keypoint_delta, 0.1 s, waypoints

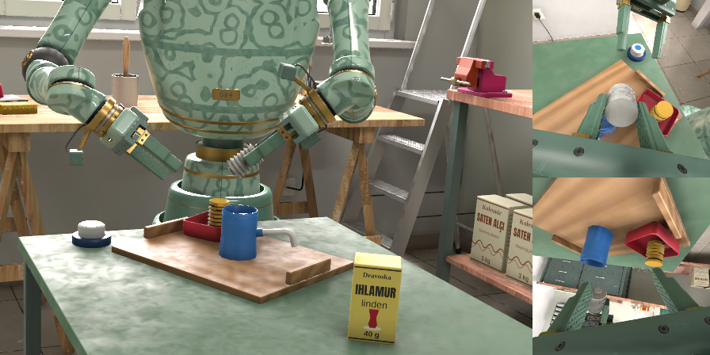R -153 320 1471, 80 60 6, -34 36 87, 80. L -6 287 1449, -77 64 -5, 0 8 100, 38. Base. Camera 466, 1 22 98, 100 -6 0

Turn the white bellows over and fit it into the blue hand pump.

R486502504459558496452532501 L473487491556549496531535510 B500500500
